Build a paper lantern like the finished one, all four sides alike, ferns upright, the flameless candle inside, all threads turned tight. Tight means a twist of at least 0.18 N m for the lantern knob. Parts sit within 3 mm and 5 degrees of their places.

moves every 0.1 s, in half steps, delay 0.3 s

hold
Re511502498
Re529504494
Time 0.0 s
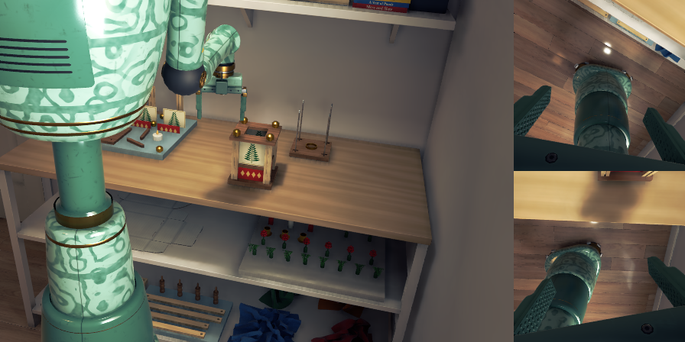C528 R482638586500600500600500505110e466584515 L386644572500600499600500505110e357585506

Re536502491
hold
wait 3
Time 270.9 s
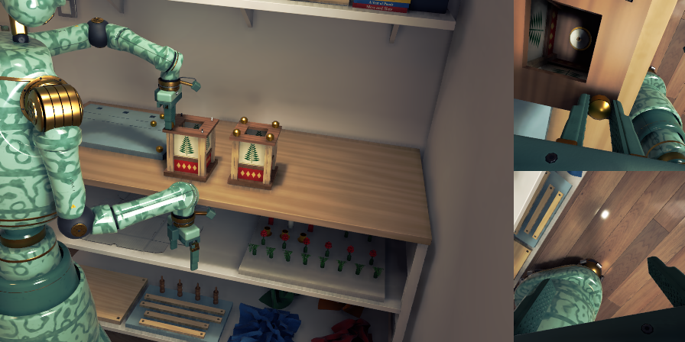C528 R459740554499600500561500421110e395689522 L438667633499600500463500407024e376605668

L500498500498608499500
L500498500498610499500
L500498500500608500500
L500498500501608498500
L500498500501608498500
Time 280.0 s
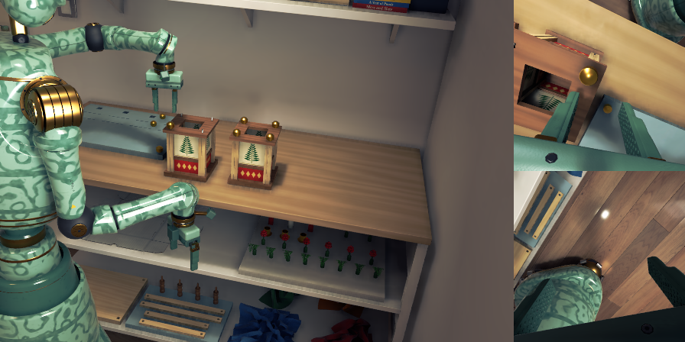C528 R459740554499600500561500421110e395689522 L431655642500600500400500499048e365606678

L432498574500470503500
L432498574502472501500
L430498575500472500500
L430498575500470500500
L432498574500470503500
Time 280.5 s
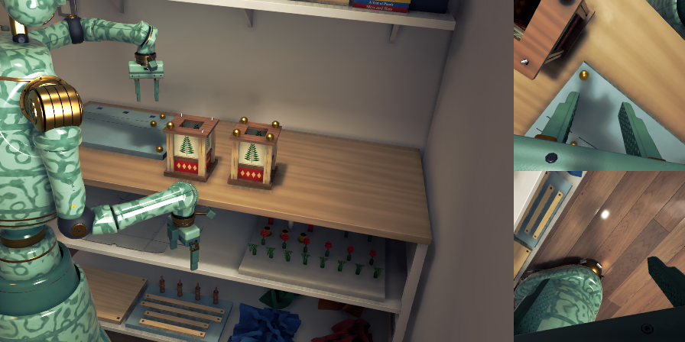C528 R459740554499600500561500421110e395689522 L414655659500600499403500474048e347605688

L433498572500470503500
L431498571500472500500
L433498568500472500500
L445500559500476500500
L459506547502480501500
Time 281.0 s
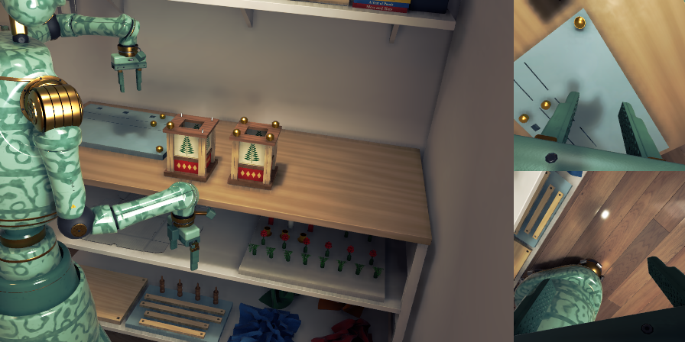C528 R459740554499600500561500421110e395689522 L395654680500600500415500448048e324605693

L474516528502486501500
L488520513500490500500
L495514504
hold
hold
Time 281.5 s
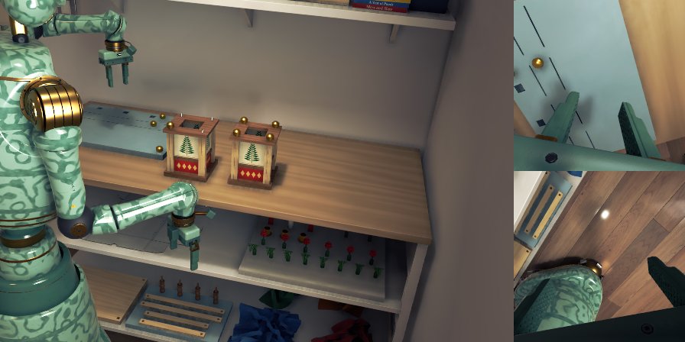C528 R459740554499600500561500421110e395689522 L381656694501600500427500431048e309607693

hold
B501499496
B505496484
B509492467
B513488452
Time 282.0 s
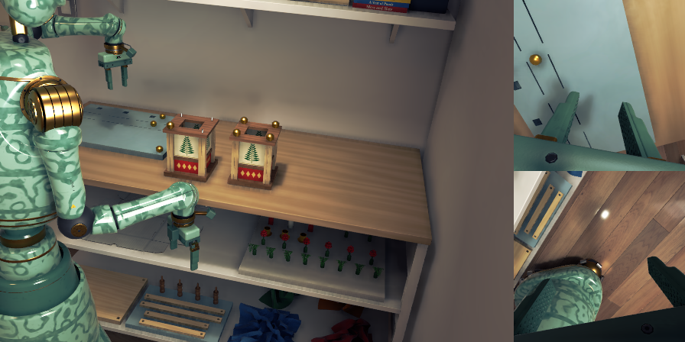C528 R459740554500600500561500421110e395689522 L381658695501600500429500430048e309607693

B516486442
B518484437
B518484437
B517485441
B514488450
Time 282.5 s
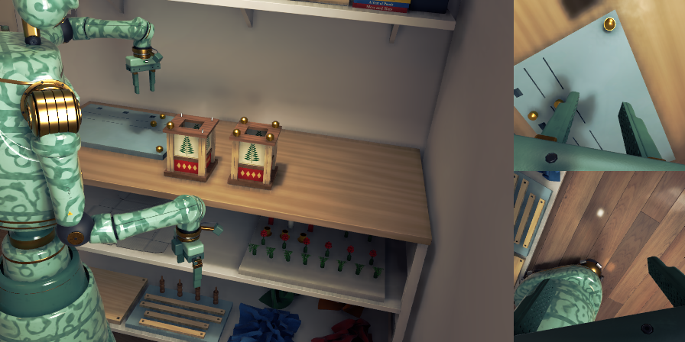C528 R467740531500600500545500411110e397689511 L416658684501600499417500445048e345607695

B510492464
B506495480
hold
hold
L497498500500500500500
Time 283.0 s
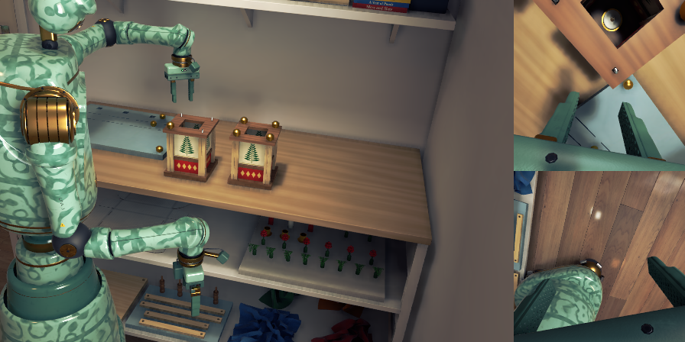C528 R470740510499600500530501405110e398689502 L445658668500600500409500459048e376607692

hold
hold
L500500500
hold
hold
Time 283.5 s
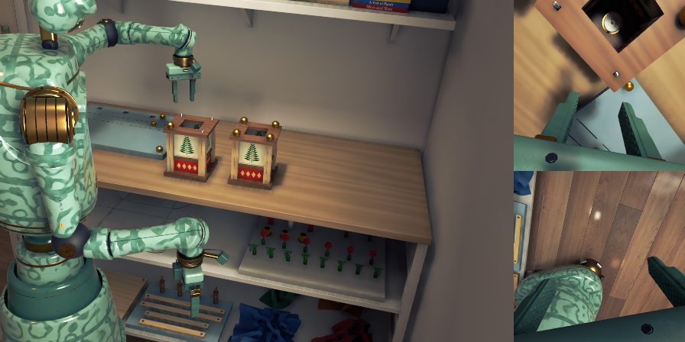C528 R470740510500600500530500405110e398689502 L445658669500600500409500459048e376607692

hold
L492506514500494500500
L485514534500488500500
L476524554500482500500
L469530569500478500500
L465534579500474500500
L462538583500472500500
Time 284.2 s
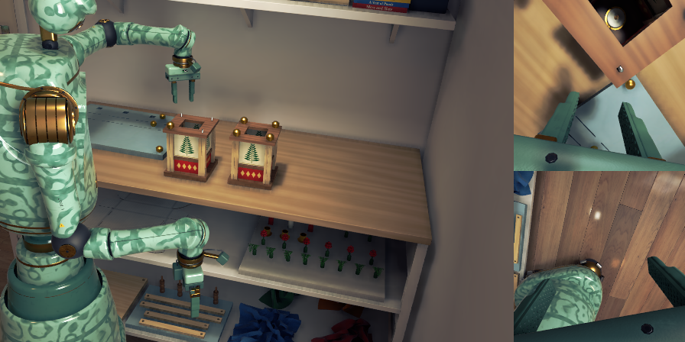C528 R470740510500600500530500405110e398689502 L444660672500600500411500455048e374608692

L462540586500470500500
L462538586501470498500
L463536585501472498500
L463536585500472500500
L463538585502470501500
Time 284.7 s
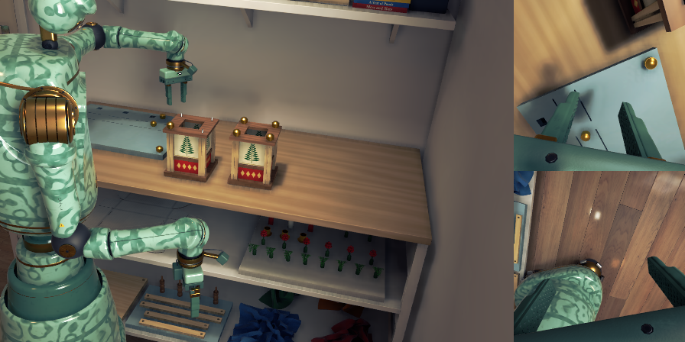C528 R470740510500600500530500405110e398689502 L434670694500600499425499434048e361612694

L463538585502470501500
L463538585501472498500
L463538585501472498500
L463538585502470501500
L464538583502472501500
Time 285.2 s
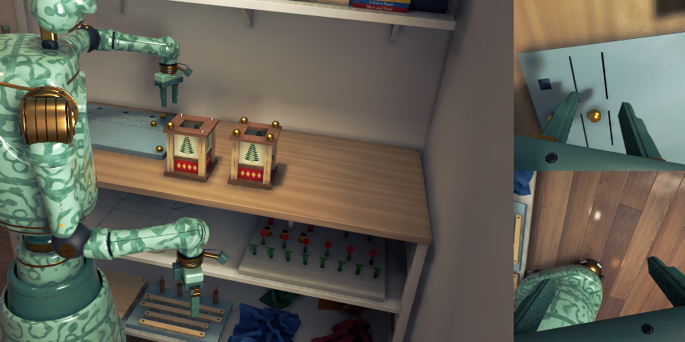C528 R470740510500600500530500405110e398689502 L422682720500600499449499414048e356615694

L469536574501476498500e530510500
L476534560501478498500
L487530538502484501500
L494528515502490501500
L499516504501494498500
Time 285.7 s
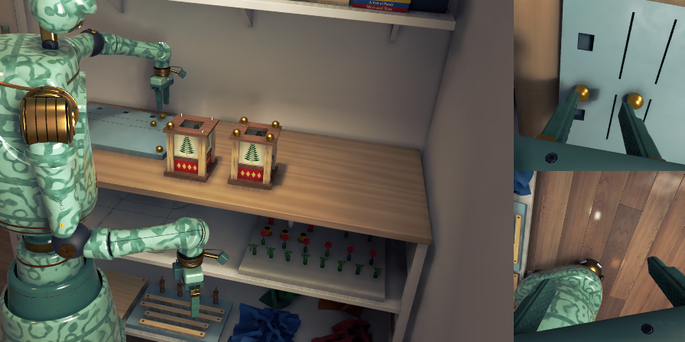C528 R470740510500600500530500405110e398689502 L413691740500600499470499404048e361617694

hold
hold
hold
hold
hold
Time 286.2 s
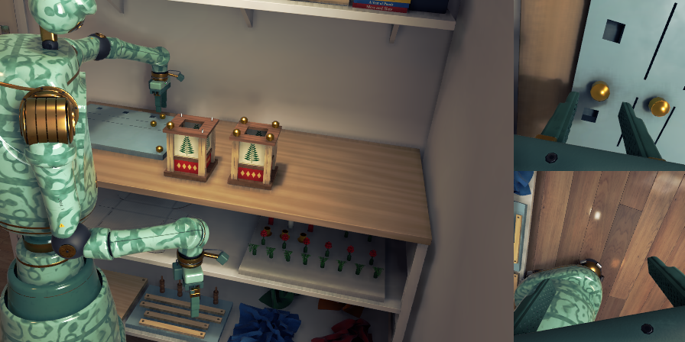C528 R470740510500600500530500405110e398689502 L410697746500600500480500402048e366620693

L501502498500506500500
L504506498500512500500
L504510498499514502500
L503514500499516502500
L501522498500512500500
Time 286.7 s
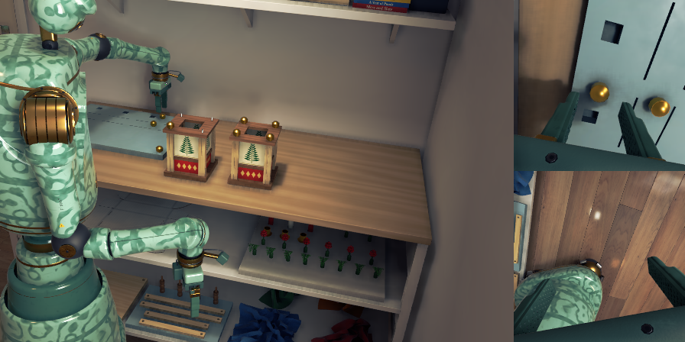C528 R470740510500600500530500405110e398689502 L411698746500600500475500403048e366621693

L501530498500506500500
L500530500
L500524500
L498512499
hold
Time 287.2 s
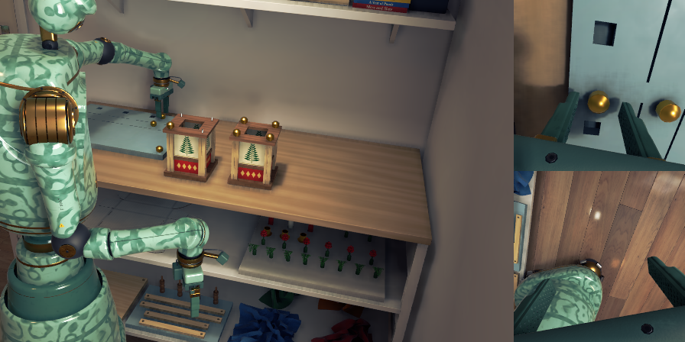C528 R470740510500600500530500405110e398689502 L412704746500600499467499406048e370624692

hold
L500498500500502500492
hold
L500500500500500500492
hold
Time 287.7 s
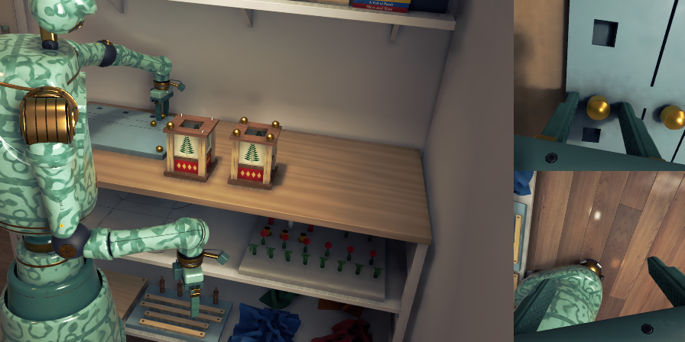C528 R470740510500600500530500405110e398689502 L411706745499600499466499406040e371626692

L500498500500500500492
hold
L500498500501500498492
hold
L498496499500498500500
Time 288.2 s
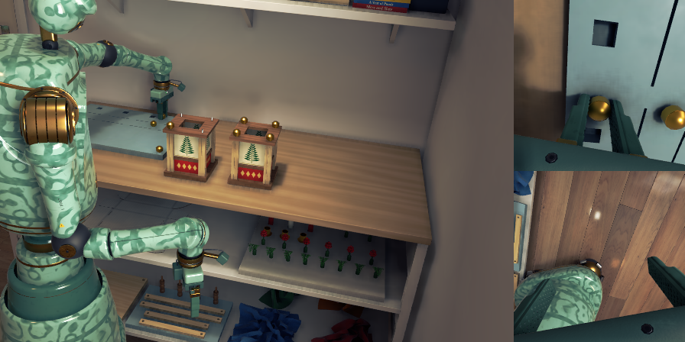C528 R470740510500600500530500405110e398689502 L412706746499600499466499406025e371626692

L498478499500496500500
L500456497500490500500
L502432494500480500500
L505416489500472500500
L510414483499468502500
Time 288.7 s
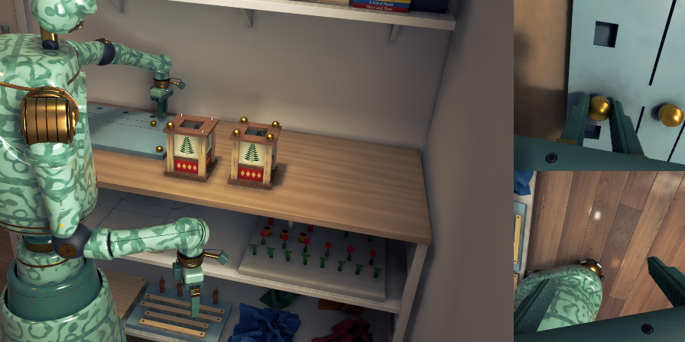C528 R470740510500600500530500405110e398689502 L412702745500600500470500405024e368623693

L514418478499464502500
L520428470500464500500
L523436462498464499500
L526444457497464500500
L530452455497464500500
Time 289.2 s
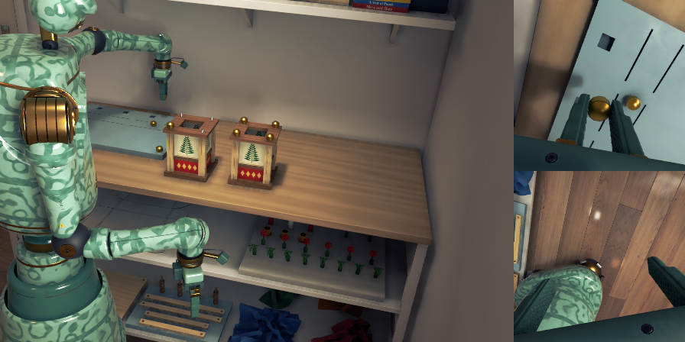C528 R470740510500600500530500405110e398689502 L415680740500600500501500400024e360614694

L535460449500464500500e500482500
L536468444500464500500
L536474440497464500500
L540478438497464500500
L543484435498464499500
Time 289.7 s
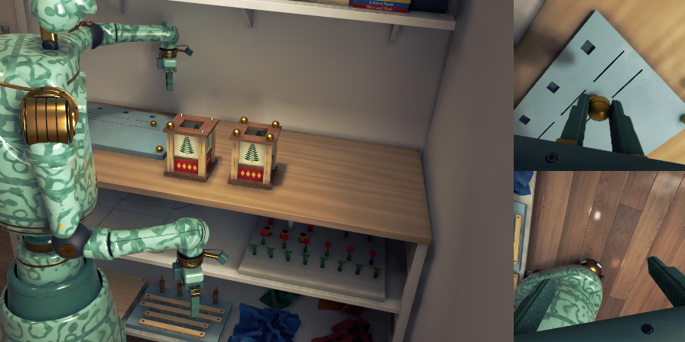C528 R470740510500600500530500405110e398689502 L423668729500600501532501405024e359611694

L545488431498464499500
L546490430500464500500
L546492430500464500500
L545492431498464499500
L546490430498462499500
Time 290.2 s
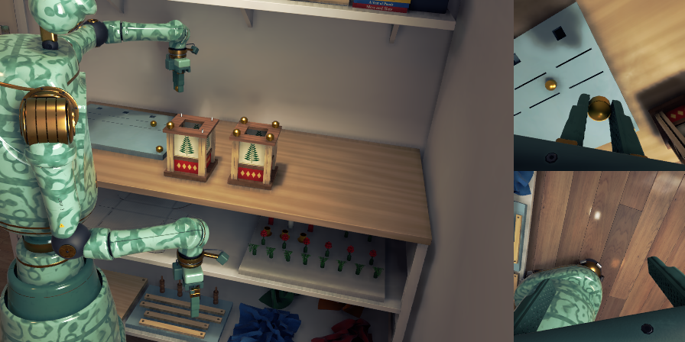C528 R470740510500600500530500405110e398689502 L436663709500600500565500424024e366608694

L545490429498464499500
L545492429499464502500
L546492430499464502500e548478485
L546490430498464499500
L543490430498464499500
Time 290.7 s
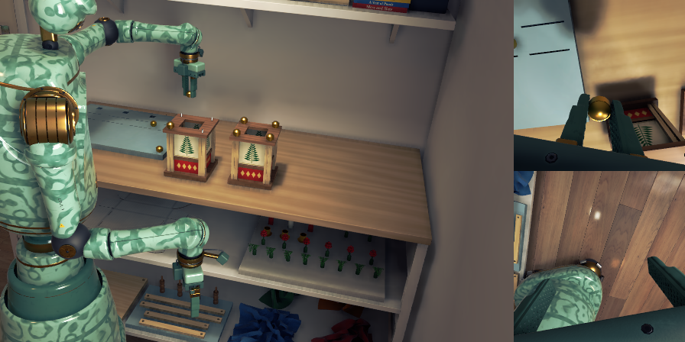C528 R470740510500600500530500405110e398689502 L449661690500600500587500451024e377606692

L545492431500464500500
L546492430500464500500
L545492431498464499500
L540494438500468497500
L533500447500472500500
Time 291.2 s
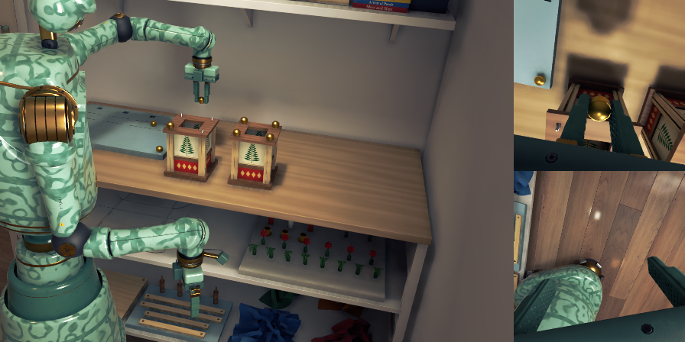C528 R470740510500600500530500405110e398689502 L463659670499600500599501484024e392600686

L521510468500478500500
L509518484500486500500
L501514496498492499500
hold
hold
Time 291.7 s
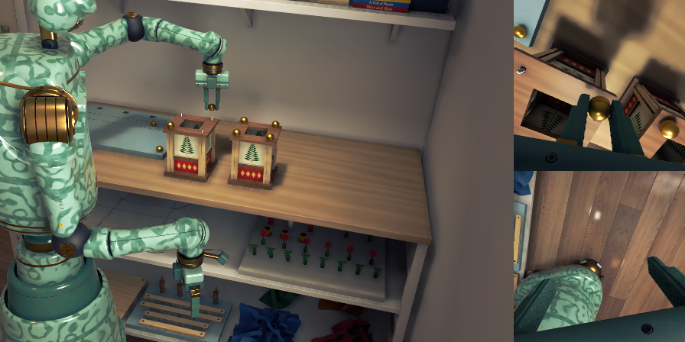C528 R470740510500600500530500405110e398689502 L470661659500600500600500506024e401598680

hold
L502502487502502501500
L502508477
L501512481
L500512490
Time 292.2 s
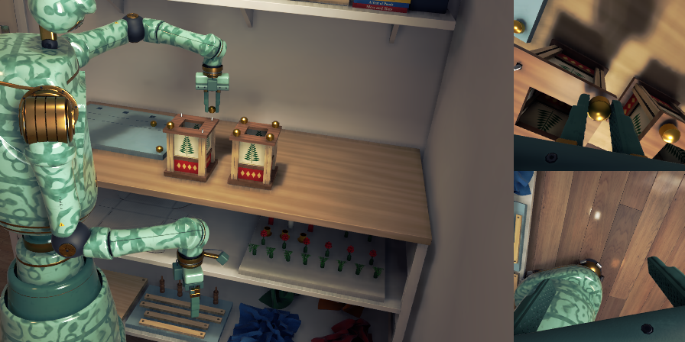C528 R470740510500600500530500405110e398689502 L471662658500600500600500508024e402599680

L498512496
L498510499
hold
hold
hold
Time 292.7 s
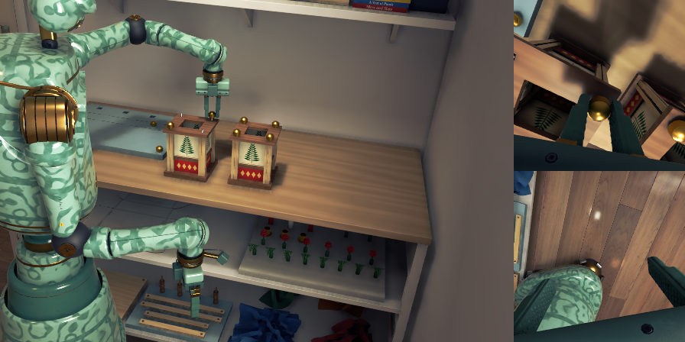C528 R470740510500600500530500405110e398689502 L471666655500600500600500508024e404600679

L500504500
L500510500
L498508499500502500500
L498502499500510500500
L498502499500546500500
L498502499500582500500
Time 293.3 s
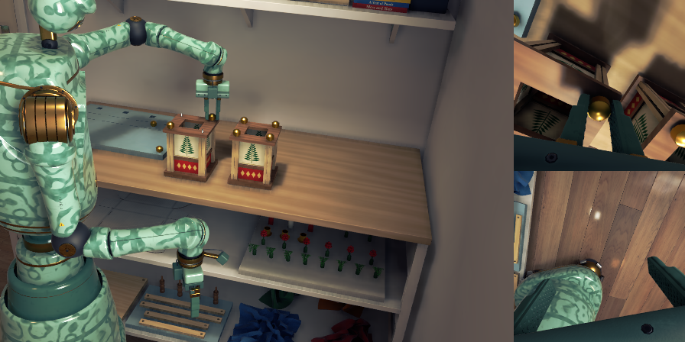C528 R470740510500600500530500405110e398689502 L471667655500600500600500507024e404601679

L498502499500600500500
L498502499500608500500
L498502499500610500500
L498502499500610500500
L498502499500610500500
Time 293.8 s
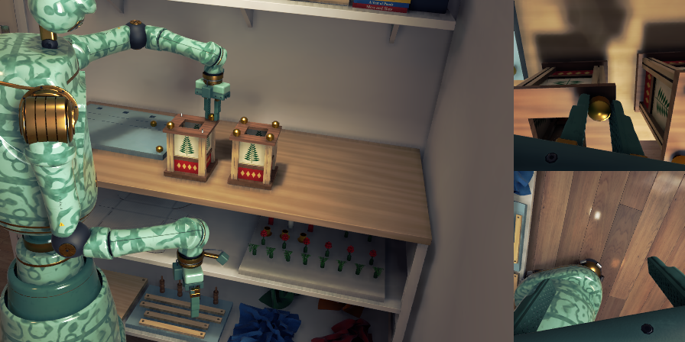C528 R470740510500600500530500405110e398689502 L471667655500600500579500439024e403606680

L498502499500610500500
L498502499500610500500
L498502499500610500500
L497502500501610498500
L499502502501610498500
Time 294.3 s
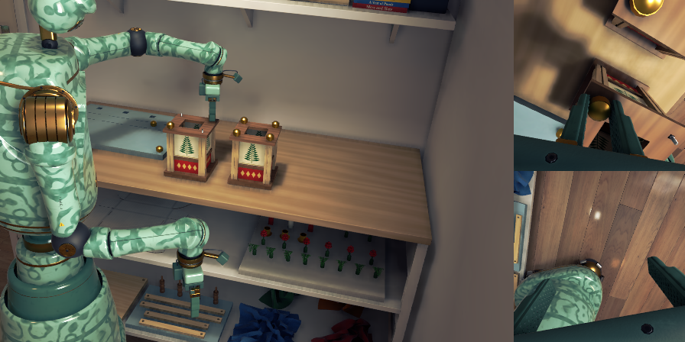C528 R470740510500600500530500405110e398689502 L471667655499600500487500401024e403612680

L499502502500610500500
L499500502500610500500
L499500502501610498500
L499500502501610498500
L499500502501608498500
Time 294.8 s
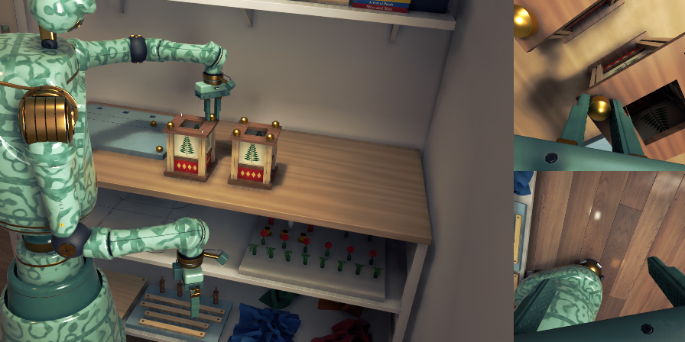C528 R470740510500600500530500405110e398689502 L471667655499600500407499462024e403618679

L499500502501608498500
L499500502501608498500
L499500502501608498500
L500500503501610498500
L502500501501608498500
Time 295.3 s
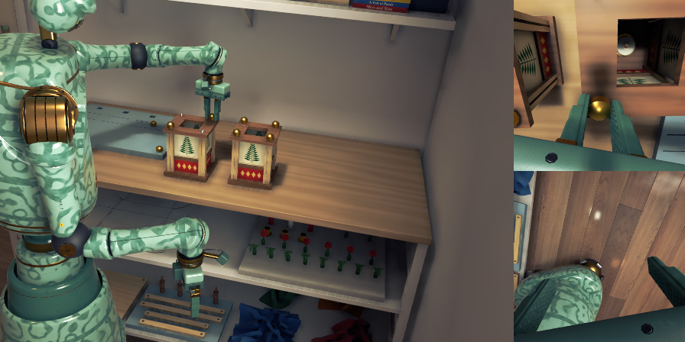C528 R470740510500600500530500405110e398689502 L471667655499600500421499561024e404623678

L502500501501608498500
L500500500501608498500
L500500500501604498500
L500500500498594499500
L500500500498558499500
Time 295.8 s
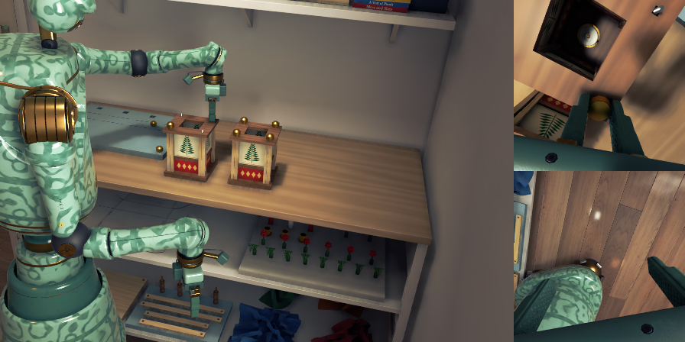C528 R470740510500600500530500405110e398689502 L471667655499600500513500599024e404629676

L500500500501520498500
hold
hold
L500500500500498500510
L500500500500490500500
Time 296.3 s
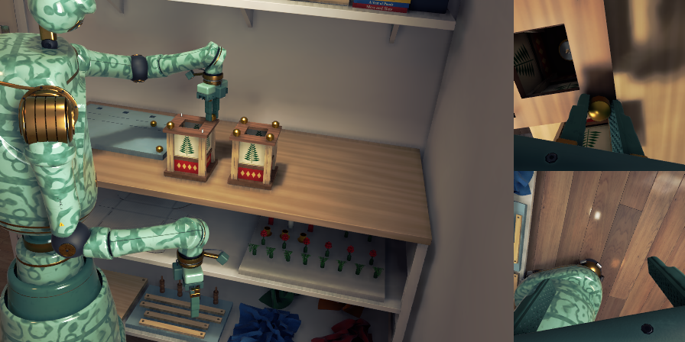C528 R470740510500600500530500405110e398689502 L471667655499600500555500583024e405632675

L500500500501462498500e500500503
L500498500501432498500
L498498499498410499500
L498498499498396499500
L500500500500392500500
L500500500499392502500
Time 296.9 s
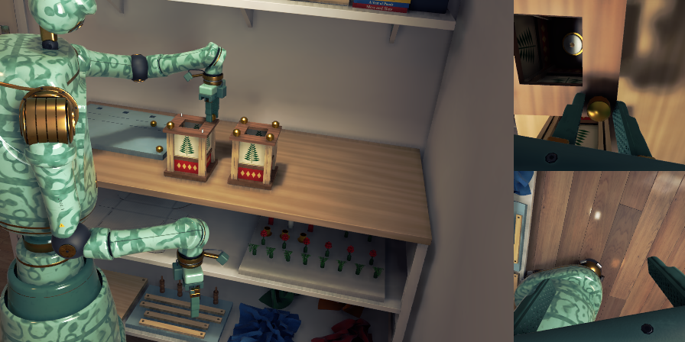C528 R470740510500600500530500405110e398689502 L471668655500600500521500598034e404630676

L500498500500392500500
L497498500500392500500
L498498499498390499500
L498500499498392499500
L500500500500392500500
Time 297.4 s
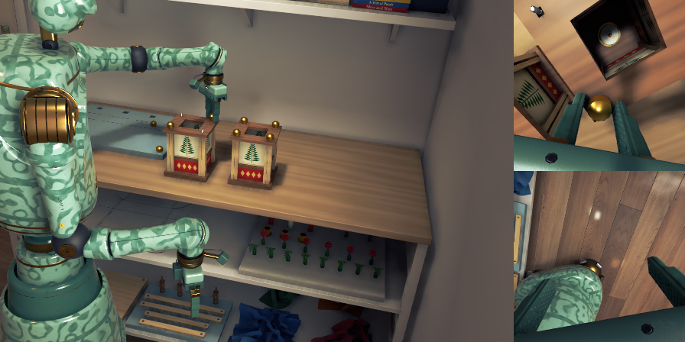C528 R470740510500600500530500405110e398689502 L471668655500600501427499568034e404623679

L500498500499392502500
L498498499499392502500
L498498499500392500500
L500498500500392500500
L500498500500392500500
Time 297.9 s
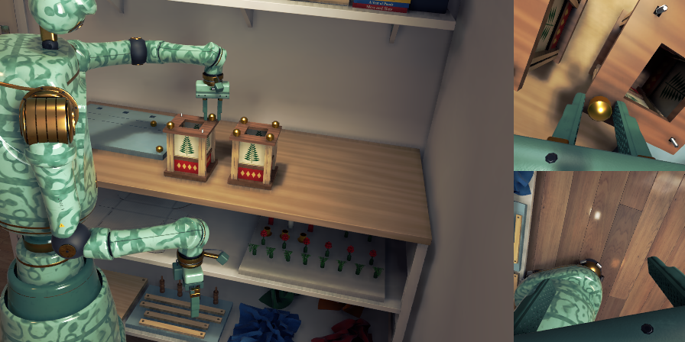C528 R470740510500600500530500405110e398689502 L471668655499600500404499470034e404616680

L498500499500392500500
L498500499500394500500
L498498499498394499500
L500498500498392499500
L500498500500392500500
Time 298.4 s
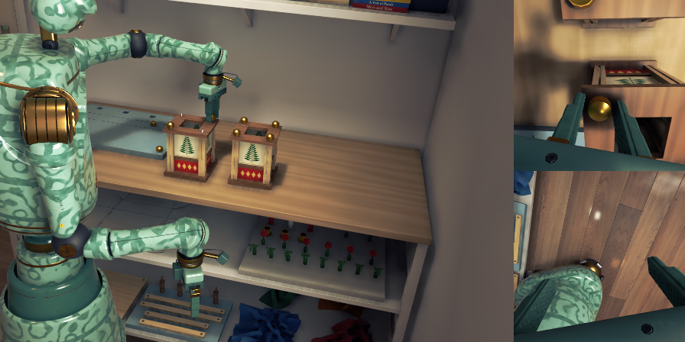C528 R470740510500600500530500405110e398689502 L471668655499600500468500405034e404612680

L498498499500392500500
L498498499500392500500
L500500500500392500500
L500500500498402499500
L498498499498420499500
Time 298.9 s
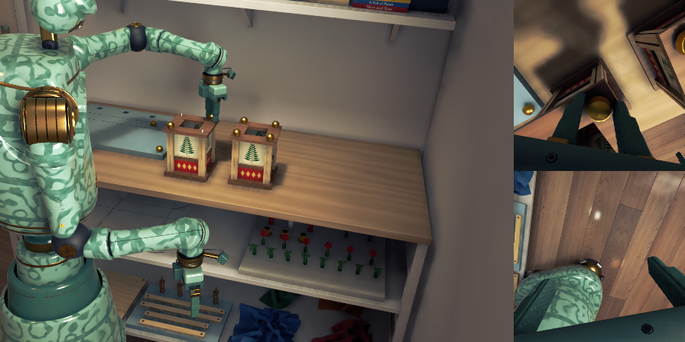C528 R470740510500600500530500405110e398689502 L471668655500600500572501431034e404605680

L497498500500452500500
hold
hold
hold
L500498500500502500482
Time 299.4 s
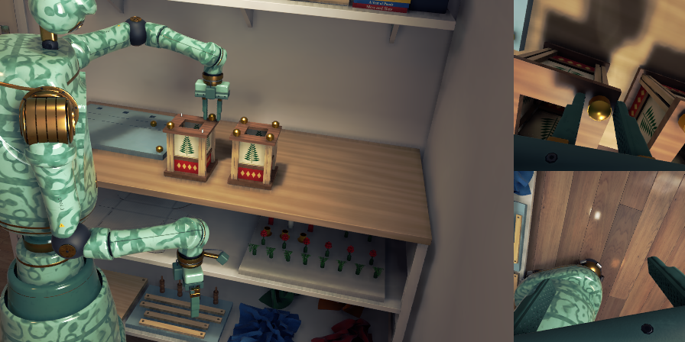C528 R470740510500600500530500405110e398689502 L471668655500600500600500494034e404601679

L500498500500508500500
L498500499500536500500
L498500499500564500500
L498500499500586500500
L498500499500602500500
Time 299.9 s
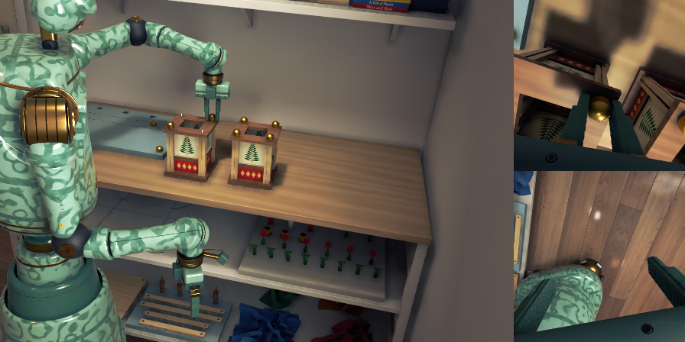C528 R470740510500600500530500405110e398689502 L471667655500600500600500491024e404601679

L498500499500608500500
L498500499500608500500
L498500499500608500500
L498500499500608500500
L500500500500608500500
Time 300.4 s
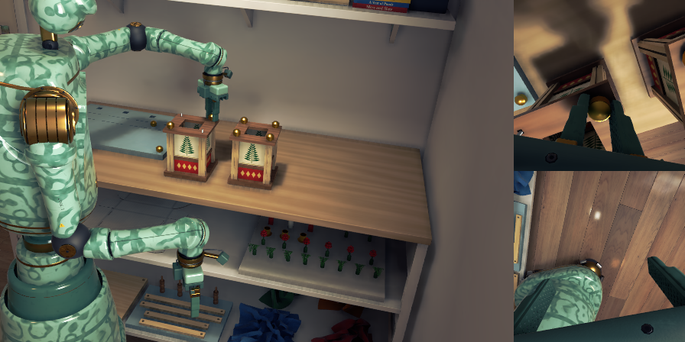C528 R470740510500600500530500405110e398689502 L471668655500600500552500414024e403608680

L500500500500608500500
L500500500501608498500
L500500500501608498500
L500500500501608498500
L500500500501610498500
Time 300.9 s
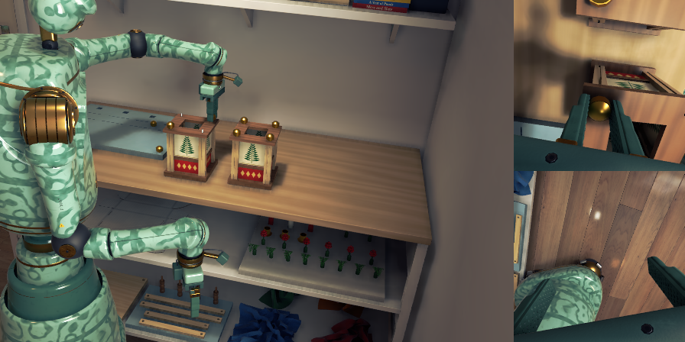C528 R470740510500600500530500405110e398689502 L471668655499600500452500412024e403614680

L500500500501610498500
L500500500501608498500
L500500500501608498500
L500500500501608498500
L500500500501608498500
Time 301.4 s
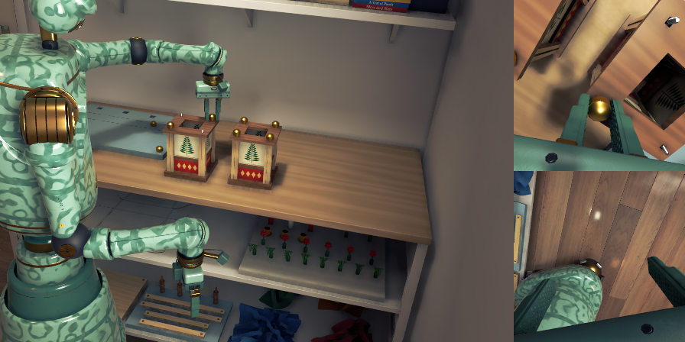C528 R470740510500600500530500405110e398689502 L471668655499600500401499487024e404619679

L500500500501608498500
L500500500500608500500
L500500500500608500500
L500500500500608500500
L500500500500608500500e501532488
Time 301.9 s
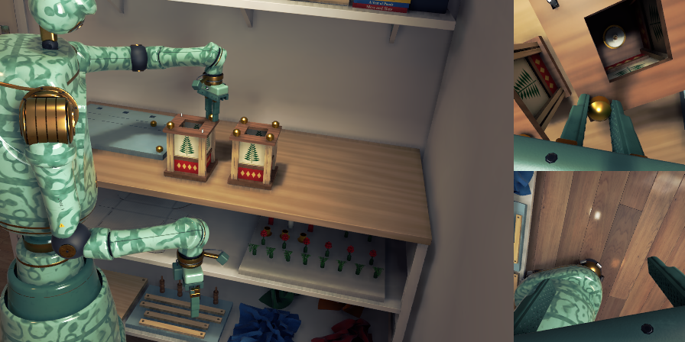C528 R470740510500600500530500405110e398689502 L471668655499600500447499585024e404626678

L500500500500608500500
L500500500500606500500
L500500500500594500500
L500500500500576500500
L500500500500544500500
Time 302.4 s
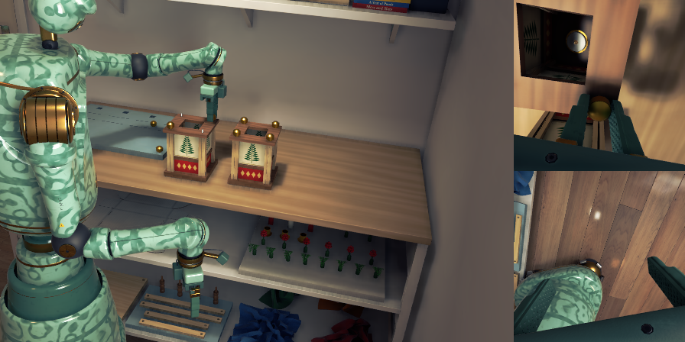C528 R470740510500600500530500405110e398689502 L471668655499600500537500593024e405632676

hold
L500500500500502500500
hold
L499500502500500500510
L499500502500498500500
